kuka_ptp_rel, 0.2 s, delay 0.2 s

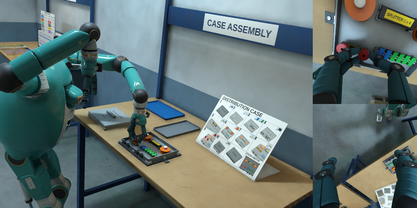R joints 119 110 -70 113 122 -115 -53, 298 -400 382, 1 0 -100, 0 100 0, 126, tips 0 -75 146, 12 74 147, -12 74 147. L joints 105 21 -93 72 -81 72 31, 488 -53 50, 0 0 -100, 77 -64 0, 17, tips 0 17 145, 12 -19 146, -12 -17 146. Torso joints 467. Base. Camera 488 -1497 780, 5 94 -34, 100 -2 9

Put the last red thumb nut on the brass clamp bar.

R: PTP_REL {A1 -0.16, A2 0.00, A3 -0.14, A4 0.00, A5 -0.08, A6 0.14, A7 -0.12}
L: PTP_REL {A1 -0.02, A2 0.00, A3 -0.23, A4 0.44, A5 -0.30, A6 -0.37, A7 -21.81}
L: GRIP(2.4)
